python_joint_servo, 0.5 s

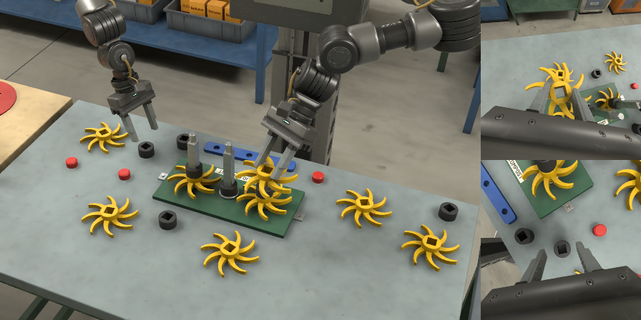R joints 99 52 -122 114 -44 -1 -101, 484 -278 928, 12 33 -94, 94 -35 0, 57. L joints 101 27 -107 101 -49 -19 -48, 649 107 1056, 54 -29 -79, -47 -88 0, 41. Torso joints 791. Base. Camera 1608 386 1932, -72 -25 -65, -34 94 1
right.servo_j([1.720, 0.902, -2.134, 1.981, -0.775, -0.017, -1.763])
right.gripper.move(0.057)
left.servo_j([1.770, 0.468, -1.868, 1.756, -0.858, -0.326, -0.833])
left.gripper.move(0.041)
torso.move(0.791)
base.move(0.000, 0.000, 0.000)

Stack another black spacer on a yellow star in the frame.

right.servo_j([1.719, 0.906, -2.135, 1.988, -0.778, -0.027, -1.754])
left.servo_j([1.830, 0.220, -1.838, 1.914, -1.055, -0.457, -0.380])
left.gripper.move(0.031)
